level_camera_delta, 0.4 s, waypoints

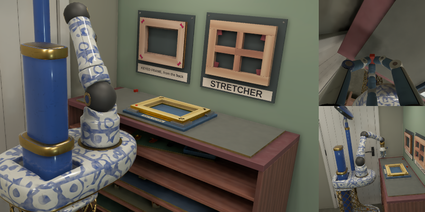R -317 466 1677, 0 100 0, 86 0 -51, 6, tips 0 -10 146, 10 6 146, -9 5 146. Base. Camera 519, 2 30 95, 100 -6 0

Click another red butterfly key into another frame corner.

R566473478499497500494t500507497i492496496m508495496 B500500500
